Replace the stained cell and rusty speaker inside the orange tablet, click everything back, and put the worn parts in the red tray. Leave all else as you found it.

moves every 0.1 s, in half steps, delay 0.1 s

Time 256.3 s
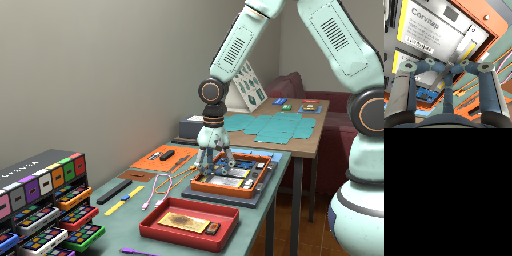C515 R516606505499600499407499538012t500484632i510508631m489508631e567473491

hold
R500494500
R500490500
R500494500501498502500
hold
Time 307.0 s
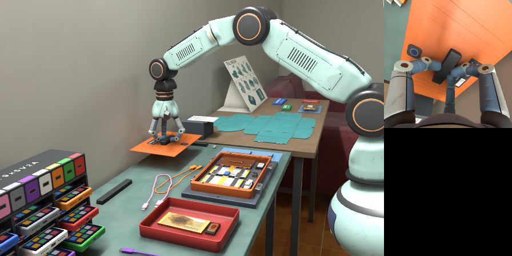C515 R480594557500600500407500538016t500478633i507511628m493511629e550495513

R571492430
R572498429
R572500429
R572500429
R572500429498500497500
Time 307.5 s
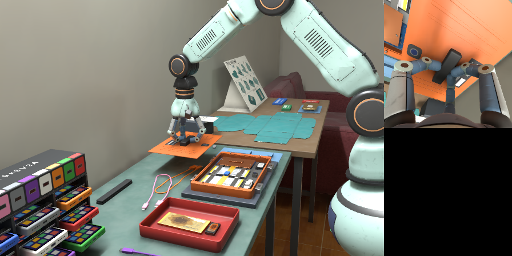C515 R500592538500600500407500538016t500478633i507511628m493511629e563478501

R572500429
R572498431
R573498430
R573500430
R567504432498500497500
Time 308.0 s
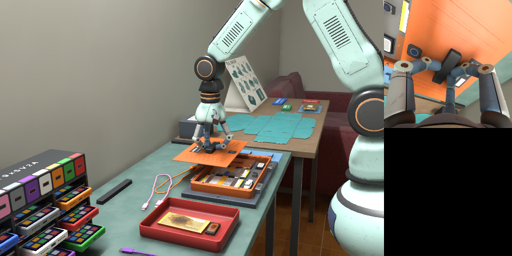C515 R522592517501600500407501538016t500478633i507511628m493511629e577467491

R553514447
R536528463
R519534482
R507530493
R502518499
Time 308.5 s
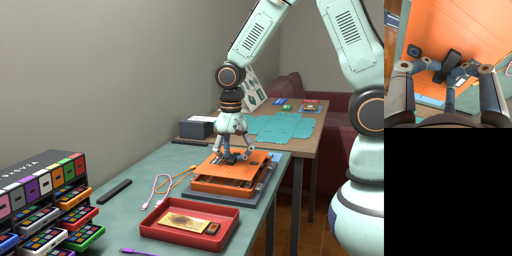C515 R531599508502600499407502538016t500478633i507511628m493511629e579466490

hold
hold
hold
R500504500502502499500
R500510500t500520486i488485485m513485484
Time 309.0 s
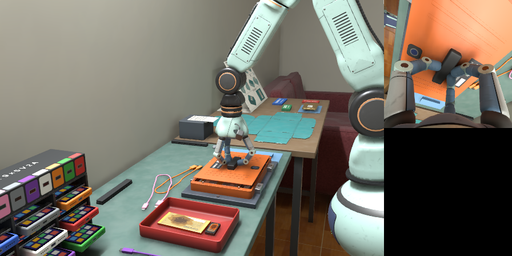C515 R531600508503600499408503538016t500478633i507511628m493511629e578467490

R499510498
R498506501
R499504503
hold
R500502500
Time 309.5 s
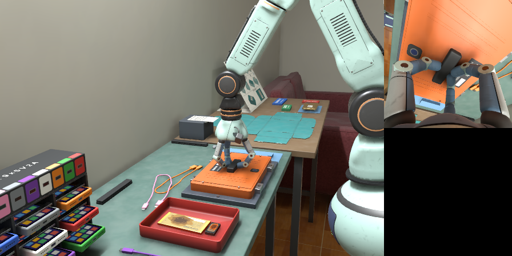C515 R531602508503600500408503538016t500478633i507511628m493511628e576468491

R501502497
hold
R500504500
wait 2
R500500500t500525482i483482479m517482478
Rt500520487i485485484m515485483
Rt500507496i495494495m506494495
Rt500499500i501500500m499500500
Rt500497500i503502500m497502500
R500500500t500495499i505503500m495503500
hold
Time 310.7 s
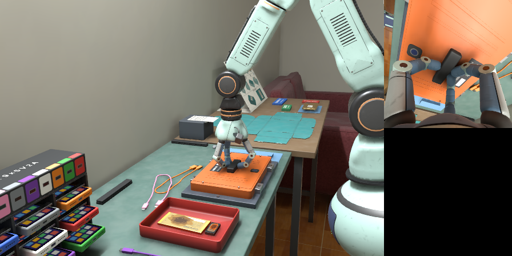C515 R531602508503600499408503538020t500475633i508512628m492512628e576468490

Rt500499500i505501501m495501501
Rt500502501i506499503m494499503
Rt500503500i507499503m493499503
Rt500503500i506499503m494499503
R500498500i504499502
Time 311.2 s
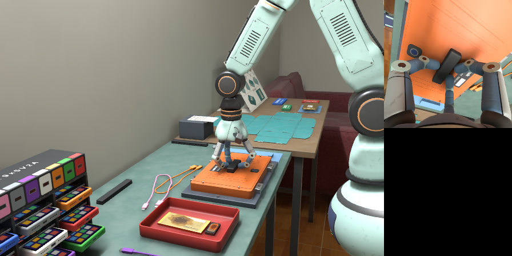C515 R531602508503600499408503538029t500475633i517513631m483513631e576468490

R500488500m498499501
R500478500t500502500i497497501m503496501
R500482500
R502494499t500501500i496497500m504497500
R504500499i496497500m505497500
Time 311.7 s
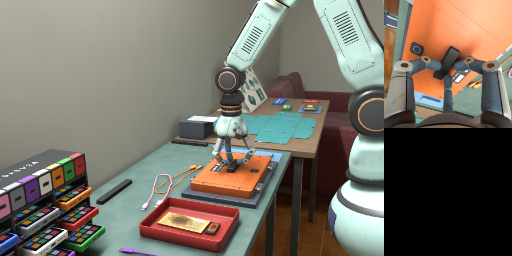C515 R531598508502600500408502538025t500477633i517510633m483509633e579466489

R504500499501500502500i496497500m505497500
R503500498i496497500m505497500
R503500498499500503500i496497500m505497500
R504500499i495498500m505497500
R504498499i495498500m505497500
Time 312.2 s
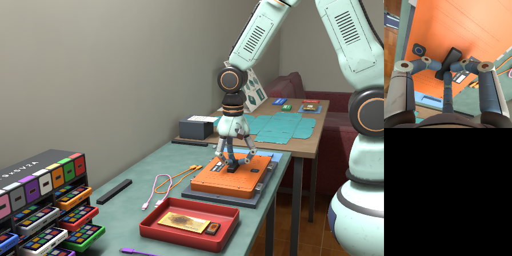C515 R532598508501600500408501538015t500477633i511506633m490505633e580466489

R503500498501500502500i495498500m505497499
Ri495497500m504498499
Rt500507497i494496495m507497494
R500504500t500518490i482490482m519490481
R500508500t500506500i497499499m503500499
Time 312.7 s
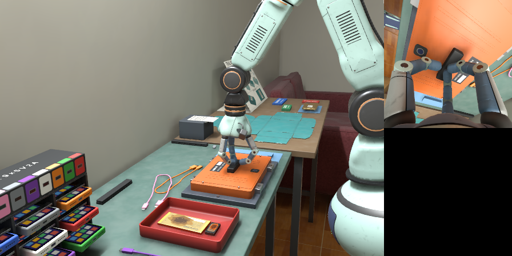C515 R532598508500600500408500538005t500482631i507502633m494501632e580466489

R500510500t500502504
R500512500t500502504i498502502m501503502
R498518501t500503502i499502501m500503501
R498524501t500503501m500502501
R498530501i502502501
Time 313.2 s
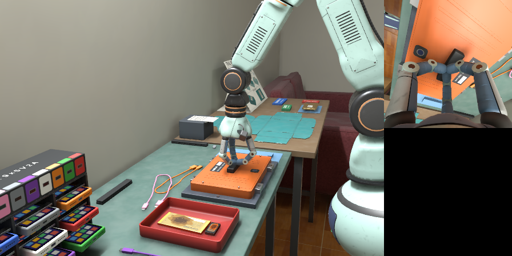C515 R533600507500600500408500538000t500489631i506501631m495500631e580466489

R498532501t500502502i503502502m500501502
R497534502i503503503
Ri504503503m501501503
Rt500499503
Rt500496504
Rt500503500i495498498m505498498
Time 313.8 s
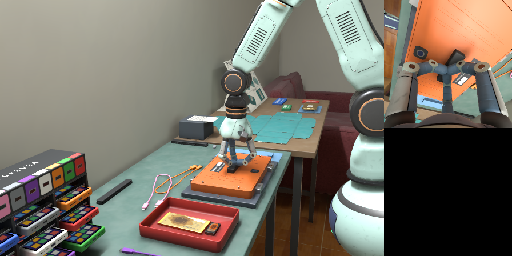C515 R533600508499600500408499539000t500489629i507502628m494501628e579466489

Rt500512494i484492487m516493487
Rt500520486i475488474m525488474
R498528501t500520486
R498514501
R498498501t500519487m525488475
R498486501t500510492i484493484m517493484
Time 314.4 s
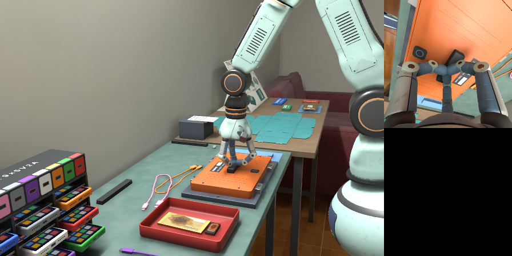C515 R532600507500600500408500538000t500491629i506501629m494501629e580466489

R500478500t500495500i502503498m498503498
R500476500t500482503i517511503m483512503
R500482500t500481504i518512504m481513504
Rt500487503m485510504
R500498500
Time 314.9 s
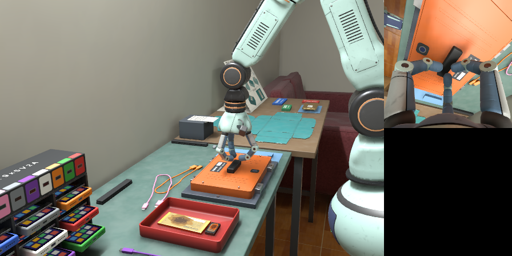C515 R532595508500600500408500538032t500474632i520511632m480511632e583464488

hold
Ri501501500
R498498501500498500500
R497496509500494500500t500501500
R491494523500488500500i499500500m500499500
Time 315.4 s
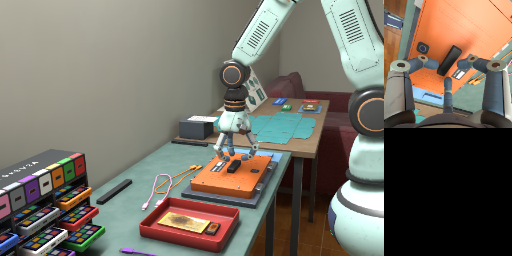C515 R532595509500600500406500535039t500472633i524514633m476514633e583464488

R483494543500478500500
R476498560500470500500
R474500569500466500500
R473500570500464500500
R472500572502462499500
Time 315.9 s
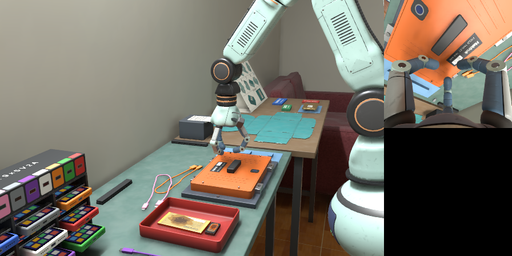C515 R525594526500600499400500507038t500473633i523514633m476513633e577468494

R472500572503462501500
R472500572501464502500
R471500571500464500500
R471500571502464499500
R471500571503462501500
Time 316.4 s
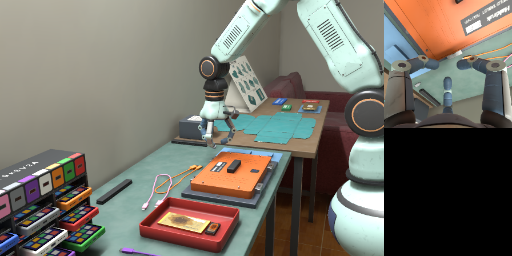C515 R517594545501600499404501472038t500473633i523514633m476513633e570474503

R474500571501462502500
R474500571501464502500
R472500572503464501500
R471502571502464499500
R473502570500464500500
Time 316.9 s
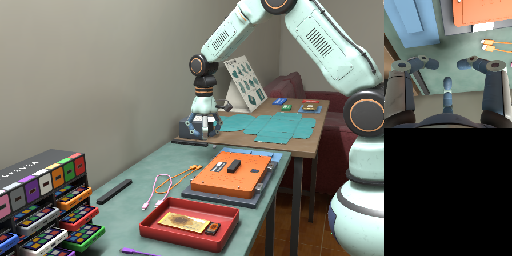C515 R510594565501600499419500441038t500473633i523514633m476513633e563483514

R474500571501464502500
R474500571501464502500
R473500570503464501500
R471500571503462501500
R471502571500464500500
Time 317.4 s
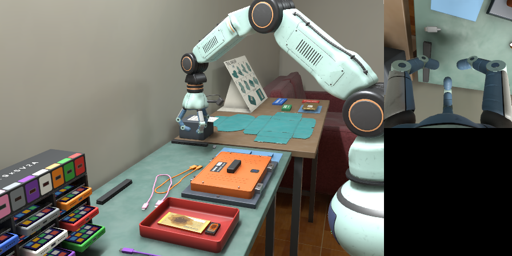C515 R503594582500600500442500419038t500473633i523514633m476513633e558496525

R475512566500468500500
R476524557501470502500
R484538540501478502500
R491546523503488501500
R497544509
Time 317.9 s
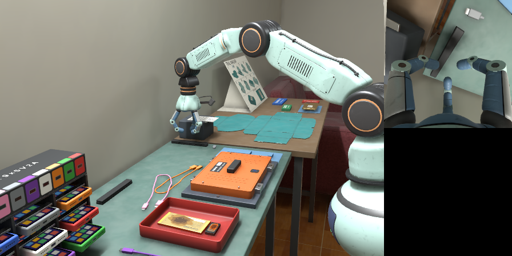C515 R498603595500600500462500407038t500473633i523514633m476513633e553512534

R498536501
R501526502
R502520503496500501500
hold
hold
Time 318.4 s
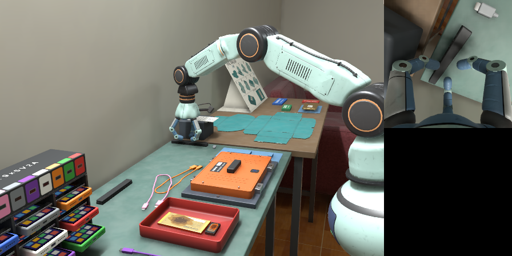C515 R497606595500600502463502407038t500474633i523514633m476513633e552513534

R503516505494502502500
R505528507
R506530505494502502500t500498500
R506526505t500503500i496497500m505498500
R506520505
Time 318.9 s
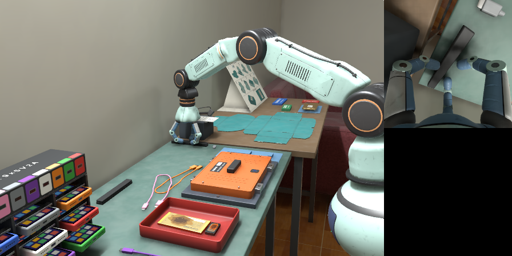C515 R497611595500600501462501408035t500475632i522513633m477513633e552516535

Rt500503500i496497500
Rt500498500i495497500m504497500
Ri500500499m504497500
Ri501500500m505497500
Rm505497500
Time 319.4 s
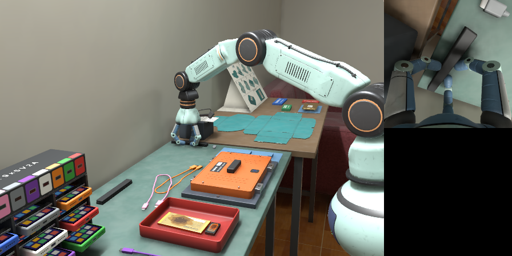C515 R497612595500600500462500408028t500477632i519511633m483510633e552516536

Ri501500500m505497500
R505502507t500502499i496498498m503497497
Rt500504498i493496496m505496495
Rt500506497i490494495m507494493
Ri493495496
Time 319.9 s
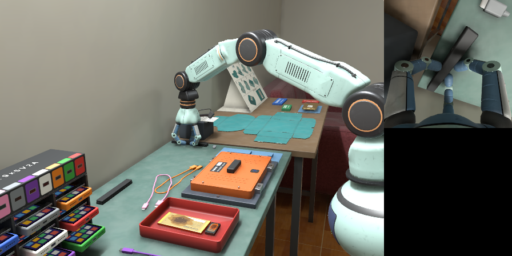C515 R497612595500600500462500408022t500478632i515511631m486510632e552516536

Rt500506497i495494497m507492495
Rm505492496
Ri497494498
hold
hold
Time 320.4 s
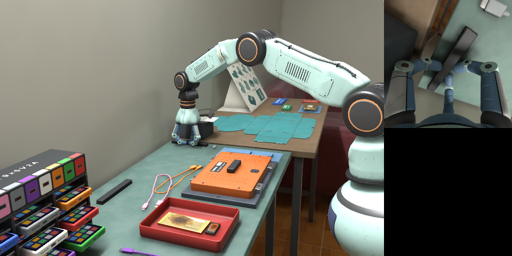C515 R497612595500600500462500408021t500478632i514510631m488510632e552516536

Rt500507496i498494497m504491495
R503498505
R503494505
R505488507
R505480507
R505472507
R503470505i499493498m503490496
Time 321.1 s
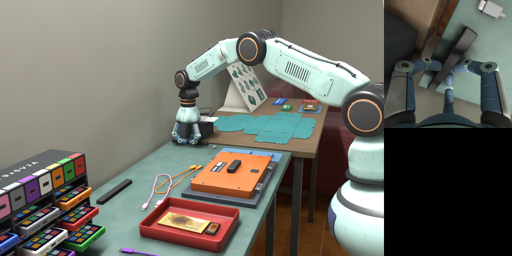C515 R498609595500600498462498408021t500479632i514510631m488510632e553516536

R503474505
R502482506
hold
hold
R502476506
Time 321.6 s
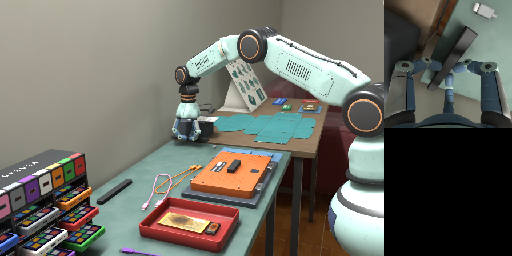C515 R498606595500600498461498408020t500479632i514510632m488510632e553514536

R503460505
R509440499
R517430489t500507495i500493498m502490495
R532448459t500507496i495496495m506494494
R550472434
